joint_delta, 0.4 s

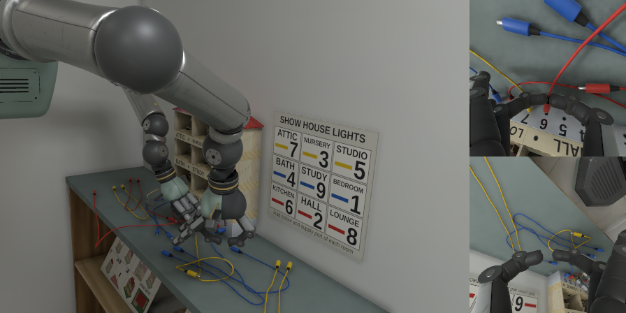R joints 70 80 -95 119 -55 -11 -16, 415 -345 131, 17 20 -97, -76 65 0, 12, tips 0 -16 129, 23 101 130, 0 14 131, -23 101 131. L joints 77 21 -125 98 -32 -34 72, 504 39 20, 37 -19 -91, -6 97 -23, 1, tips 0 11 128, 23 -89 140, 0 -8 130, -23 -88 140. Torso joints 873. Base. Camera -3 -1067 542, 50 83 -25, 86 -51 4

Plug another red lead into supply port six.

R500501500501500500500501t500500500i500501499m500500500r500501499 L508492531410444690477499t500499499i500500500m500503498r500500500
